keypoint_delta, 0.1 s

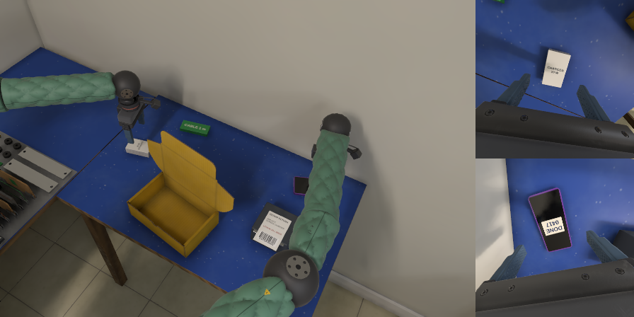R 321 1051 794, -1 100 0, -14 -1 -99, 108. L -307 1049 949, 0 100 0, -24 0 -97, 85. Base. Camera 1154, 4 78 62, 100 -5 0

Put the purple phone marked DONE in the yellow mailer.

R502500504503500501501501501 L501500500499501500499501500 B500500500
